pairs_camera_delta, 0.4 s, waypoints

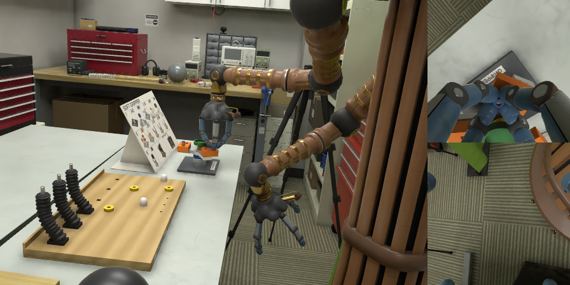R 241 322 1426, 36 76 53, -70 60 -38, 195, tips 0 -110 179, 109 0 179, 0 109 179, -109 0 179. L 3 6 1579, -7 96 28, 1 28 -96, 8, tips 0 14 178, 14 0 178, 0 -14 178, -13 0 178. Base. Camera 1311, 7 -96 -28

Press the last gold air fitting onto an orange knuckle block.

R: position x=+0 y=+0 z=+0 rotation rx=-0.1 ry=+0.4 rz=+0.1 index index_x=+0 index_y=+0 index_z=+0 middle middle_x=+0 middle_y=+0 middle_z=+0 ring ring_x=+0 ring_y=+0 ring_z=+0 | L: position x=+0 y=+6 z=+2 grip=-8 thumb thumb_x=+0 thumb_y=-12 thumb_z=-7 index index_x=-18 index_y=+0 index_z=-11 middle middle_x=-1 middle_y=+16 middle_z=-10 ring ring_x=+19 ring_y=+1 ring_z=-12 | base forward=+0 left=+0 turn_left=+0.0
